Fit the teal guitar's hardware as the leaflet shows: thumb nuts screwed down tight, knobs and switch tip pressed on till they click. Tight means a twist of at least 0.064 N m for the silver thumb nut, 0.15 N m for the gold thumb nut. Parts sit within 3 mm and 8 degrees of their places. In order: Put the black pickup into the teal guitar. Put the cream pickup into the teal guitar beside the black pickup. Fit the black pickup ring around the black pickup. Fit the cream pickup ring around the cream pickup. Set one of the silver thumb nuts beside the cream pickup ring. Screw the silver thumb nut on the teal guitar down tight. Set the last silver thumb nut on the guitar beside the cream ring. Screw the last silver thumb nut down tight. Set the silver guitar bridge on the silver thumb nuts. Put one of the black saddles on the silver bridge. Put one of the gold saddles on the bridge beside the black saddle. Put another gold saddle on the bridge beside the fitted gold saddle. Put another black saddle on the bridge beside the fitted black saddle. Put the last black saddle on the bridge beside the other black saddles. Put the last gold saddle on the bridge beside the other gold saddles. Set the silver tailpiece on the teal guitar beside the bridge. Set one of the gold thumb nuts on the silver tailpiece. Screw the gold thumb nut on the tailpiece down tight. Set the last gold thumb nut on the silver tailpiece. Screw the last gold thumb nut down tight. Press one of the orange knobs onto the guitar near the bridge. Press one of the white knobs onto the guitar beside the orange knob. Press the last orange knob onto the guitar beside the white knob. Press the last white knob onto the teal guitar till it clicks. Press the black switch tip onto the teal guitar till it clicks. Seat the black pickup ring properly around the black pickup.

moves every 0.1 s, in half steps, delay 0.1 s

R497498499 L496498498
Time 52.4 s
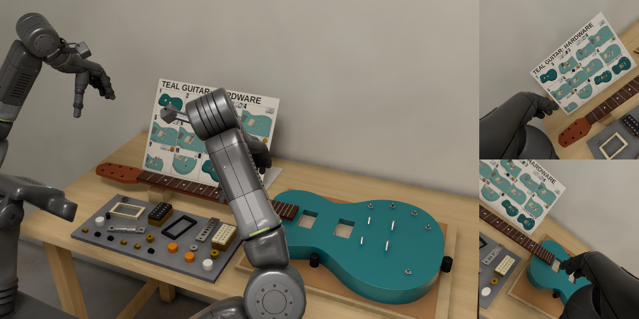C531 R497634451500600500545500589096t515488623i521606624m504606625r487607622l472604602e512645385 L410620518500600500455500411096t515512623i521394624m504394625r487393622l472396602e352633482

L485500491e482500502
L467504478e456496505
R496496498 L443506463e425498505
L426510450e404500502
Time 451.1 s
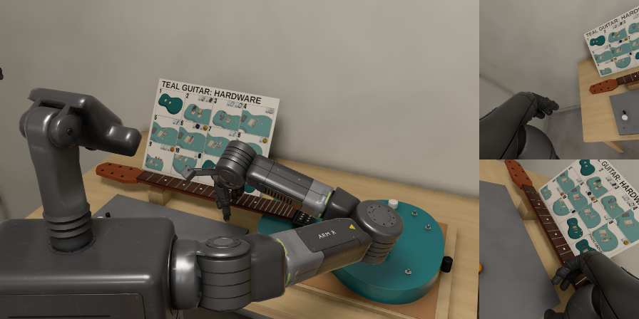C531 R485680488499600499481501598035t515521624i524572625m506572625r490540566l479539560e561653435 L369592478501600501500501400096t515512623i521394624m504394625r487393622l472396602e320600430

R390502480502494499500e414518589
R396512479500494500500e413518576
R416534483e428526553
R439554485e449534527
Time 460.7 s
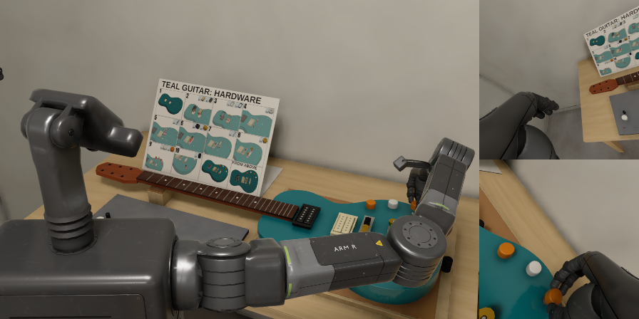C531 R609685500500600500503500600017t515531624i524563625m506562625r490543555l478542550e572644409 L369592478501600501500501400096t515512623i521394624m504394625r487393622l472396602e320601430

R499508498
R497508499
R497508499
R497508499
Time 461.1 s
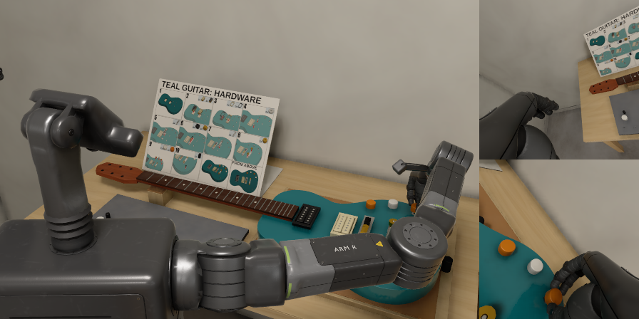C531 R610687500502600500503500600017t515531624i524563625m506562625r490543555l478542550e573645409 L370592478501600501500501400096t515512623i521394624m504394625r487393622l472396602e320601430

hold
hold
hold
R499502498t501515496i498492498m500491497
R499506498i498491497m500491496
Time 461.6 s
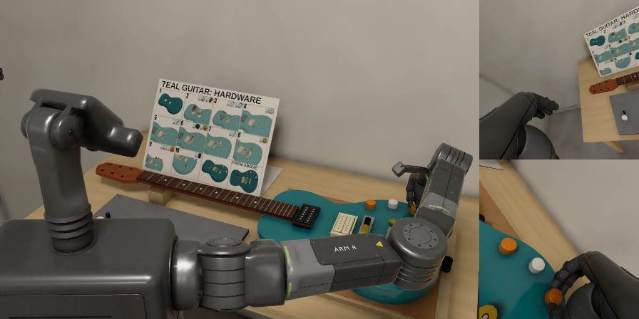C531 R610688500502600500503500600017t515531624i524563625m506562625r490543555l478542550e573645408 L370592478501600501500501400096t515512623i521394624m504394625r487393622l472396602e320601430

R497508499
R497506499t501516495
hold
R499504498500500500500
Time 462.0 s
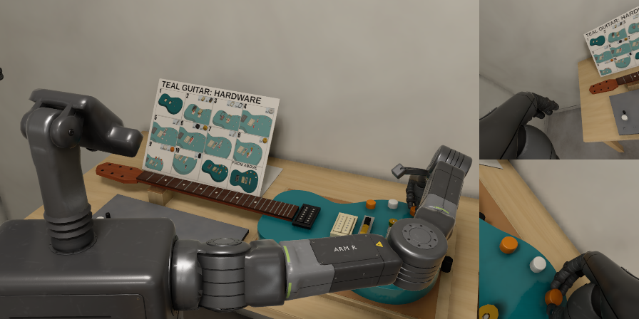C531 R610689500502600500503499600017t514530624i523563625m506562625r490543555l478542550e573645408 L369592478501600501500501400096t515512623i521394624m504394625r487393622l472396602e320601430

R499498498
R499492498
hold
hold
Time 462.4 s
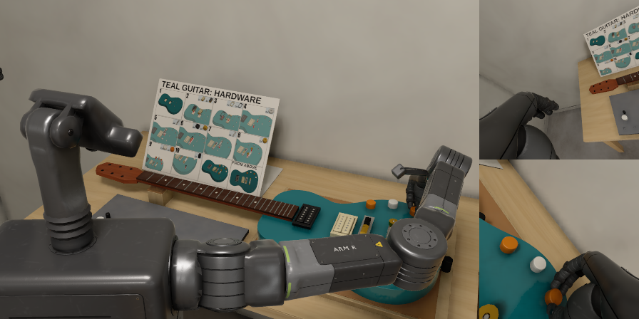C531 R610689500502600500503500600017t515530624i524563625m506562625r490543555l478542550e573645408 L369592478501600501500501400096t515512623i521394624m504394625r487393622l472396602e320601430

hold
Rt501512497i499494499m500494498
Rt500504499i500498499m500498499
Rt500499500i500501500m500501500
Rt500499500
R497494499t500498500i500502500m500501500
Rt500498500i500502500m500502500
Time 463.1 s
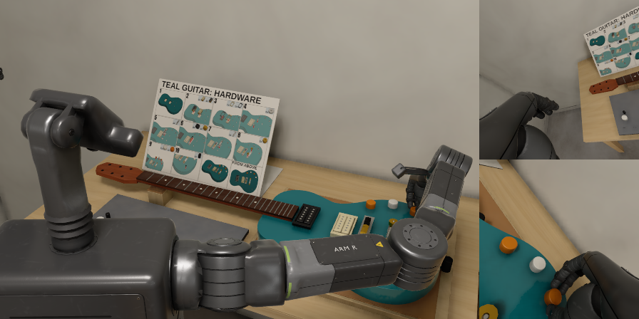C531 R610689500502600500503499600020t515529624i524565625m506564625r490543555l478542550e573645408 L370592478501600501500501400096t515512623i521394624m504394625r487393622l472396602e320601430

R497496499t500494500i500506500m500507500r500499501l500499501
Rt500494500i500506500m500507500r500499502l501497503
Ri500504500r500498506l500499504
Rr500499504l501499506
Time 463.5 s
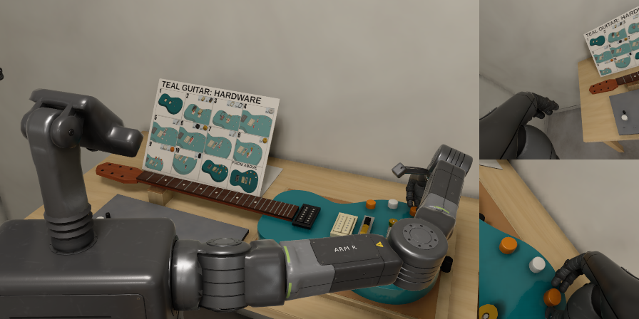C531 R610689500502600500503499600031t515524624i524570625m506569625r490542557l478541552e573645408 L369592478501600501500501400096t515512623i521394624m504394625r487393622l472396602e320601430

Rm500501500r500499506
R497494499r500499505l500500503
R497488499l500500502
R497482499
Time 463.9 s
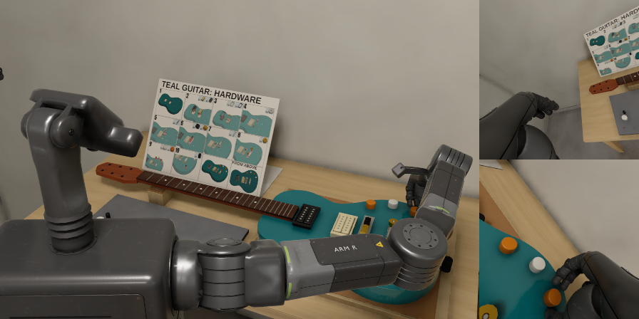C531 R610689500502600500503500600034t515522624i524571625m506572625r490541564l479540557e573645408 L369592478501600501500501400096t515512623i521394624m504394625r487393622l472396602e320601430

R499478498r500500501
R499474498l501499501
R499472498
R498480501
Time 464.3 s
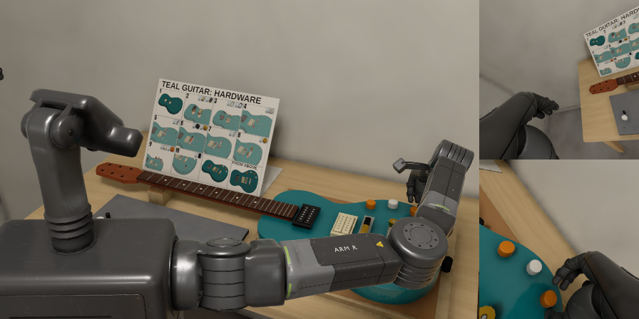C531 R610685500501600501503499600035t515522624i524571625m506572625r490540566l478539559e573644408 L369592478501600501500501400096t515512623i521394624m504394625r487393622l472396602e320601430

hold
hold
hold
R479488499
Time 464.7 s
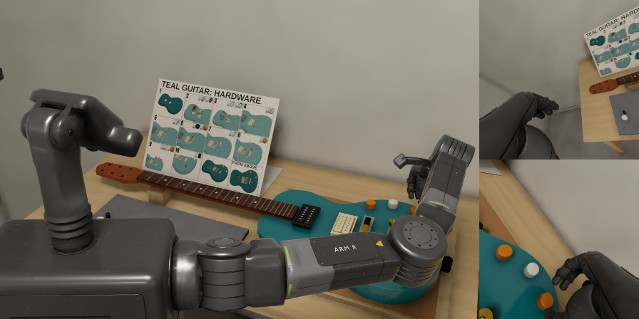C531 R610683500501600500503500600035t515522624i524571625m506572625r490540566l479539559e573644409 L369592478501600501500501400096t515512623i521394624m504394625r487393622l472396602e320601430

R455480500i500501500m500501500
R428482502
R406490504500498500500
R389496505500494500500
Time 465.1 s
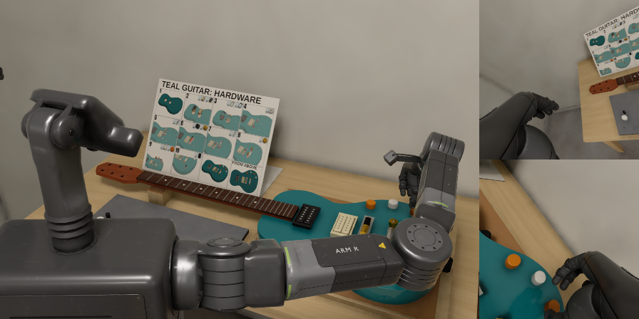C531 R602680500502600501503499600035t515522624i524572625m506572625r490540566l479539559e573643405 L370592478501600501500501400096t515512623i521394624m504394625r487393622l472396602e320601430

R386496504500492500500
R385498505501490502500
R385498505499490503500
R383498506498490501500
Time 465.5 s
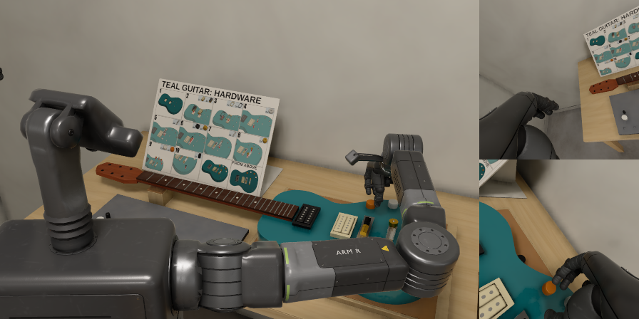C531 R580680501502600501498499600036t515522624i524572625m506573625r490540566l479539559e574641400 L369592478501600501500501400096t515512623i521394624m504394625r487393622l472396602e320601430

R383496506500490500500
R383498506501490502500
R385498505501490502500
R385498505498490501500
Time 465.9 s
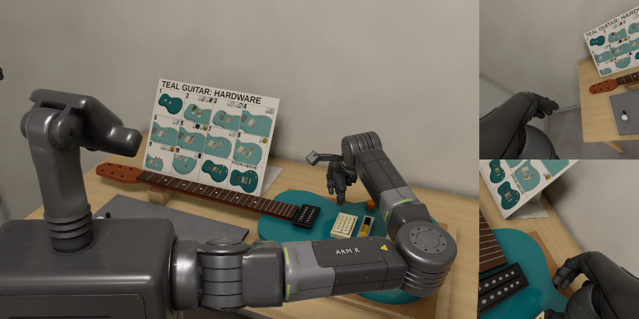C531 R559680502502600501493499600036t515522624i524572625m506573625r490540566l479539559e574642403 L369592478501600501500501400096t515512623i521394624m504394625r487393622l472396602e321601431

R385496505498490501500e491514545
R383498506500490500500
R383498506500488500500
R384500503500488500500
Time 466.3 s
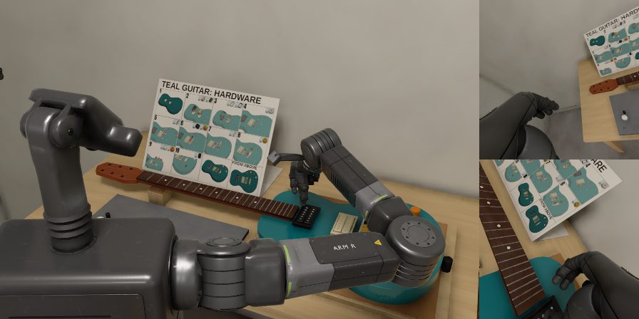C531 R533680504501600501485500599036t515522624i524572625m506573625r490540566l479539559e572645411 L369592478501600501500501400096t515512623i521394624m504394625r487393622l472396602e320600430

R385496505501490502500
R385498505501490502500
R385498505500490500500
R385498505500490500500
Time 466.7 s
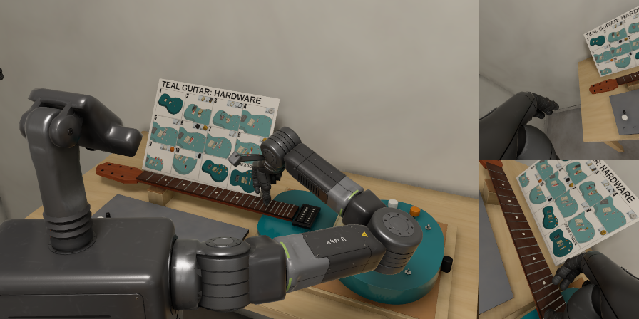C531 R509680505501600501477499597036t515522624i524572625m506573625r490540566l479539559e567651425 L369592478501600501500501400096t515512623i521394624m504394625r487393622l472396602e320600430

R385498505500490500500e449514578
R386498504500490500500
R385498503500490500500
R385498503498490501500
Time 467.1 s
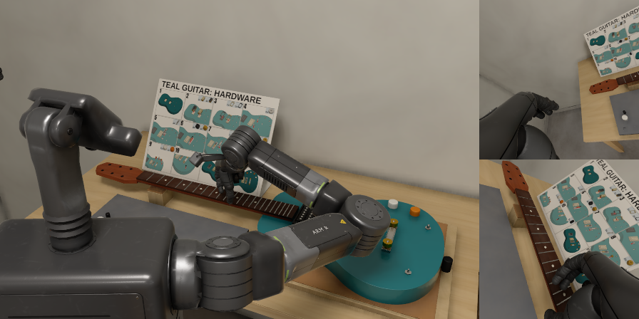C531 R486680507501600501471500596036t515522624i524572625m506573625r490540566l479539559e556654441 L369592478501600501500501400096t515512623i521394624m504394625r487393622l472396602e320600430

R385498505500490500500
R385498505500490500500
R386498504501490502500e418500560
R385498503501490502500e415496555
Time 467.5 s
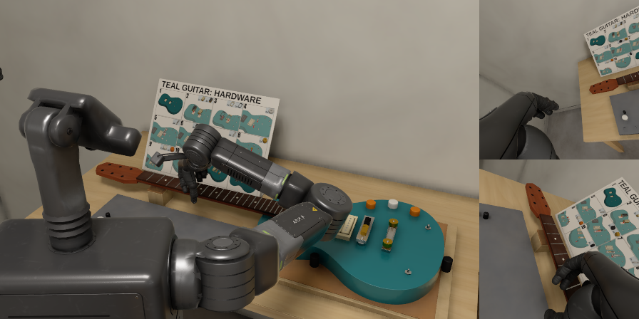C531 R462680508501600500464501593036t515522624i524572625m506573625r490540566l479539559e540657456 L369592478501600501500501400096t515512623i521394624m504394625r487393622l472396602e320600430

R388498504501490502500
R388498504500490500500
R386498504500490500500
R386498504501492502500
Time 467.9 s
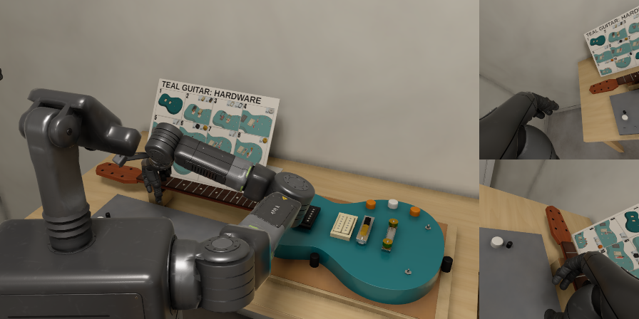C531 R442680509500600500458500591036t515522624i524572625m506573625r490540566l479539559e522656466 L369592478501600501500501400096t515512623i521394624m504394625r487393622l472396602e320601430

R388498504501492502500
R390502503e401488517
R394508503e405488511
R412530503
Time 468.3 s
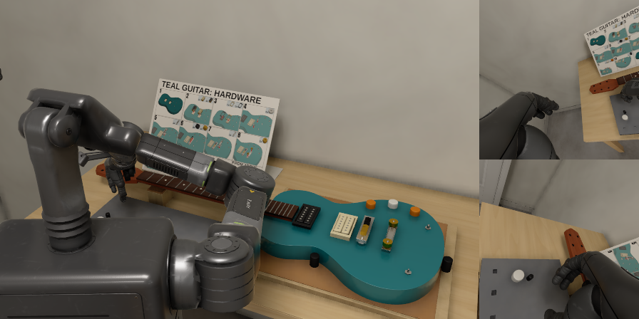C531 R415681510501600499453501588036t515522624i524572625m506573625r490540566l479539559e501655472 L369592478501600501500501400096t515512623i521394624m504394625r487393622l472396602e320600430

R436554500
R465564501
R487560500
R500548500
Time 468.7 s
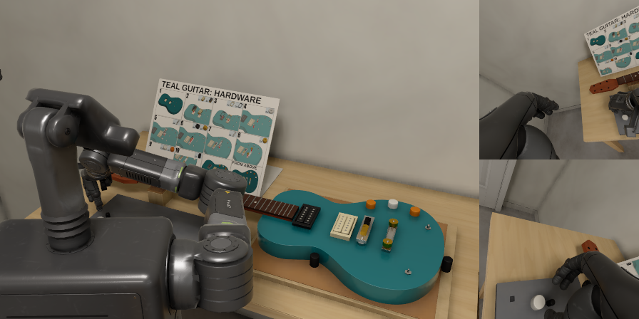C531 R401690511501600499452501588036t515522624i524572625m506573625r490540566l479539559e488657471 L369592478501600501500501400096t515512623i521394624m504394625r487393622l472396602e321600431

R501536497
R504518498
hold
hold
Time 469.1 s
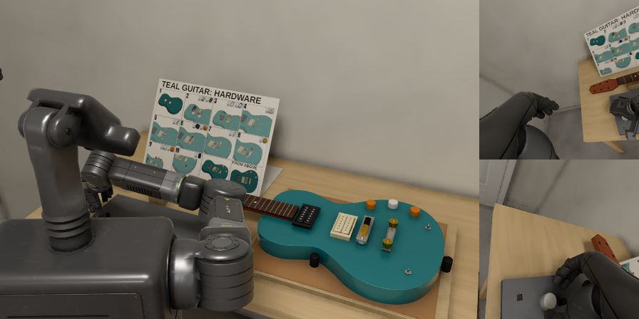C531 R400698511500600500453501588036t515522624i524572625m506573625r490540566l479539559e488662470 L369592478501600501500501400096t515512623i521394624m504394625r487393622l472396602e321600430

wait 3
R504498498
R505498497
hold
hold
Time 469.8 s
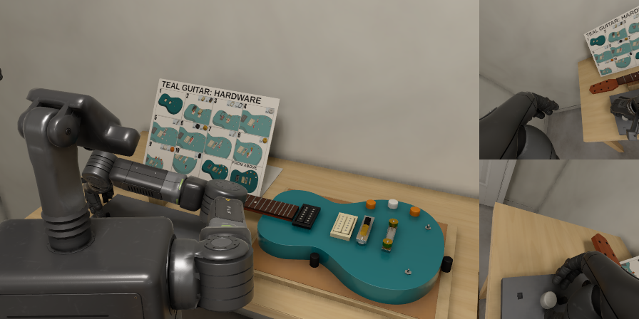C531 R401698511500600500453501588036t515522624i524572625m506573625r490540566l479539559e489662470 L369592478501600501500501400096t515512623i521394624m504394625r487393622l472396602e321600430

hold
R502500499501498502500
R502504499
R502510499
R501514497502500499500
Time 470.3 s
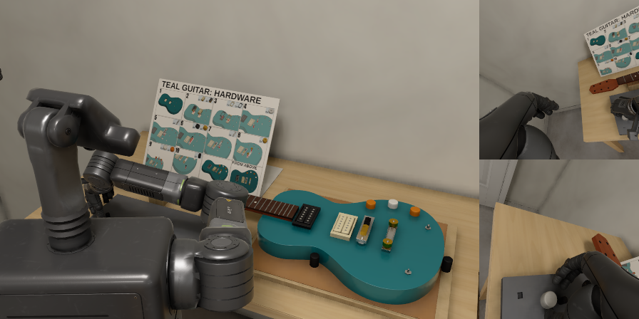C531 R401699511500600500452500588036t515522624i524572625m506573625r490540566l479539559e489663470 L369592478501600501500501400096t515512623i521394624m504394625r487393622l472396602e321600431

R501516497
R501512497
R502506499
hold
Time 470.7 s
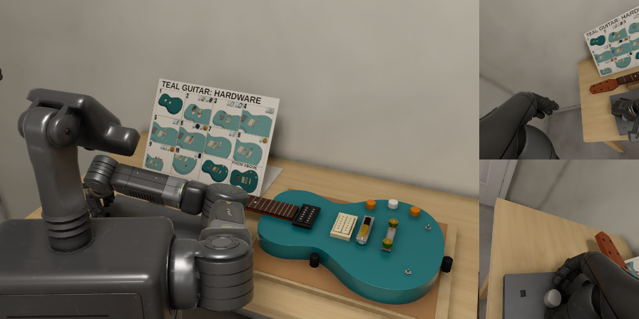C531 R401702511500600501452500588036t515522624i524572625m506573625r490540566l479539559e489664469 L369592478501600501500501400096t515512623i521394624m504394625r487393622l472396602e321600431

hold
Rt500503500i500498500m500497500
Rt500509500i500493500m500491500
Rt500512500i500489500m500488500
Rt500511500i500489500m500488500
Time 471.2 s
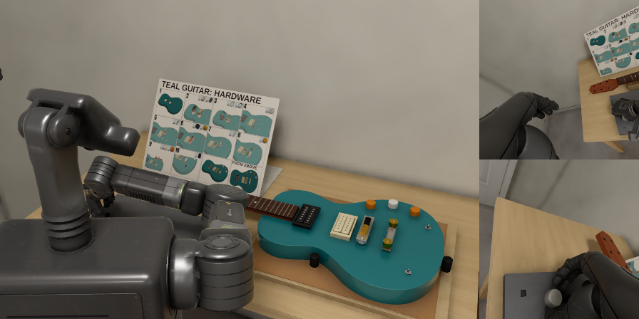C531 R401702511500600501452500588030t515525624i524570625m506569626r490540566l479539559e489665469 L369592478501600501500501400096t515512623i521394624m504394625r487393622l472396602e321600430

Rt500501500i500496500m500497500
Rt501504498i499500499m500498498
Rt501511496i499498499m500496497r500500498l500501498
Rt502516495i499496499m499494497r500500497l500500497
